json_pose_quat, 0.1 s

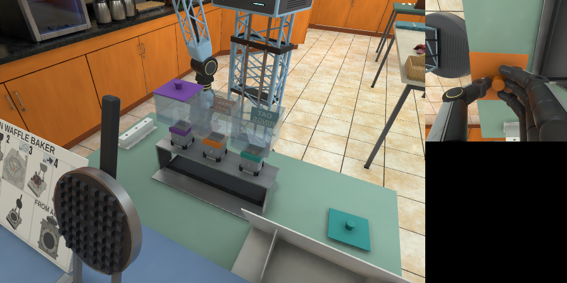R 444 108 92, 0 0 -100, 98 21 0, 21, tips 0 -19 175, 30 13 176, 0 25 179, -30 14 176. Camera 1123 800 732, -58 -54 -61, -69 72 2
{"arm": {"position": [0.444, 0.108, 0.092], "rotation": [0.001, -0.629, -0.777, 0.001], "gripper": 0.021, "thumb": [0.000, -0.019, 0.175], "index": [0.030, 0.013, 0.176], "middle": [0.000, 0.025, 0.179], "ring": [-0.030, 0.014, 0.176]}}

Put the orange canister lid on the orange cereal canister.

{"arm": {"position": [0.444, 0.113, 0.154], "rotation": [0.001, -0.629, -0.777, 0.002], "gripper": 0.006, "thumb": [0.000, -0.011, 0.172], "middle": [0.000, 0.011, 0.175]}}
